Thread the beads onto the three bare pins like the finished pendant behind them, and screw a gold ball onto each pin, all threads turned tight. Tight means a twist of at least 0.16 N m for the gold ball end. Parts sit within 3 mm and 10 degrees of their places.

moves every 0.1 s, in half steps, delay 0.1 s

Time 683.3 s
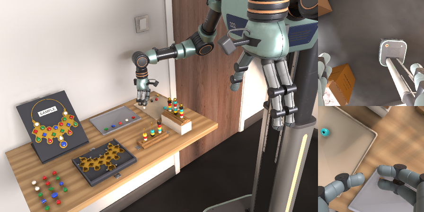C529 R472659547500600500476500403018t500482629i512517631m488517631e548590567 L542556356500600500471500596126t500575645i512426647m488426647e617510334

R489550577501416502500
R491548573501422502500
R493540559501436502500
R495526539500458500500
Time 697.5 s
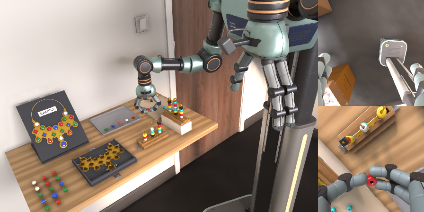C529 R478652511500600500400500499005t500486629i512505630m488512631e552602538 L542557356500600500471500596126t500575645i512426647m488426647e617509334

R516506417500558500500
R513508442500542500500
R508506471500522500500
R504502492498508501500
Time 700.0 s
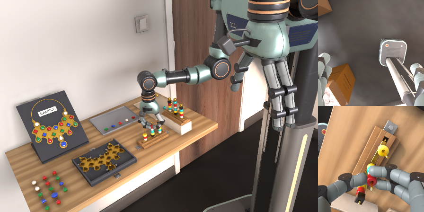C529 R481663495500600500407500537006t500486629i512505630m488513631e557604518 L542557355500600500471500596126t500575645i512426647m488426647e617509334

R501476502t500496500i500505500m500504499
R501458504t500494500i500511500m500507499
R496442524t500497500m500504500
R487436548i500508501
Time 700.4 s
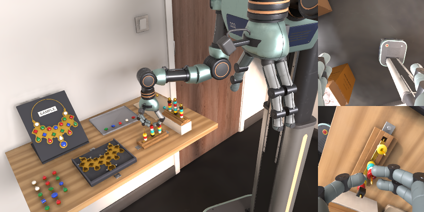C529 R481658495500600500407500537015t500482629i512510630m488516630e557604518 L542557355500600500471500596126t500575645i512426647m488426647e617509334

R478452576
R472474595
R473488609
R481496609
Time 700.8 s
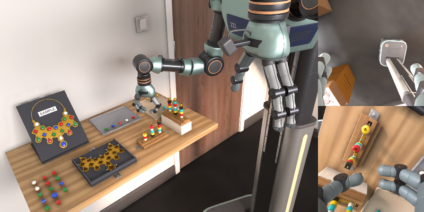C529 R476648509500600500407500537021t500480629i512518631m488519630e551603533 L542557355500600500471500596126t500575645i512426647m488426647e617509334

R496510609
R513524601
R530536598
R540544591
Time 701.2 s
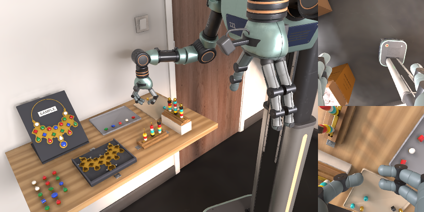C529 R475651531500600500407500537021t500480629i512518631m488519630e550596558 L542557356500600500471500596126t500575645i512426647m488426647e617510334

R547550583
R553556578
R557558570
R559558566
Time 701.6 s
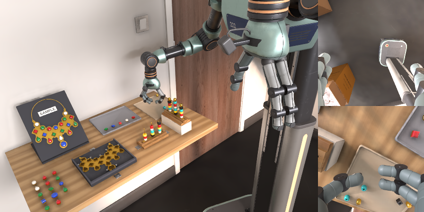C529 R484661549500600500407500537021t500480629i512518631m488519630e557587574 L542556356500600500471500596126t500575645i512426647m488426647e617509334

R553552558
R543540545
R526524528
R513512513
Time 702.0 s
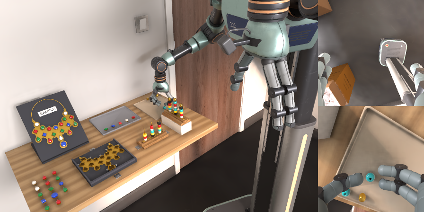C529 R494672561500600500407500537021t500480629i512518631m488519630e564581581 L542557356500600500471500596126t500575645i512426647m488426647e617509334

R502502503
hold
hold
R503498500
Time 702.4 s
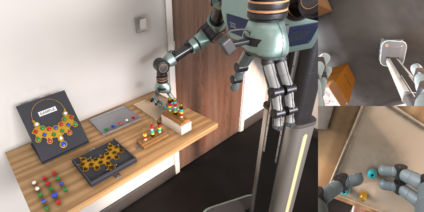C529 R496674562500600500407500537021t500480629i512518631m488519630e565581581 L542557356500600500471500596126t500575645i512426647m488426647e617509334

R503500500
R501506502
R501514504
R501520504
R501520502
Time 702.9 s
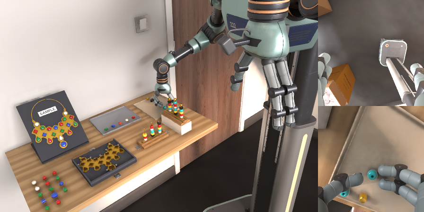C529 R496675563500600500407500537021t500480629i512518631m488519630e565582580 L542557356500600500471500596126t500575645i512426647m488426647e617509334

R501516502
R501510502
hold
R502500499
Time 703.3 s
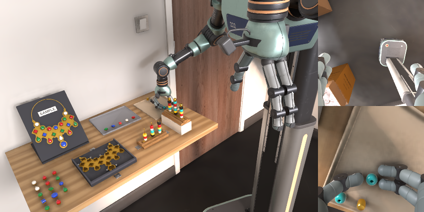C529 R496679563500600500407500537021t500480629i512518631m488519630e565584578 L542557356500600500471500596126t500575645i512426647m488426647e617509334

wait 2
Rt500505500i500496500m500496500
Ri500495500m500495500
Rt500505500i500495500m500495500
Rt500503500i500495500m500495500
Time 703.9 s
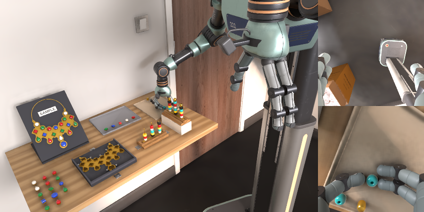C529 R496679563500600500407500537015t500484629i512516631m488516631e565584578 L542557356500600500471500596126t500575645i512426647m488426647e617509334

Rt500503500i500495500m500495500
Rt500497500i500495500m500501500
Rt500497500i500495500m500501500
Ri500495500m500501499
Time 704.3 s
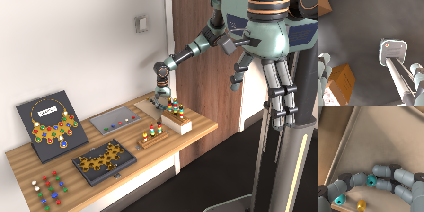C529 R496679563500600500407500537009t500485630i512510631m488513631e565584578 L542557356500600500471500596126t500575645i512426647m488426647e617509334

Rt500501499i500500499m500498499
Rt500504499i500499499m500496499
Rt500505500i500497500m500497500
Rt500501500i500500501m500499500
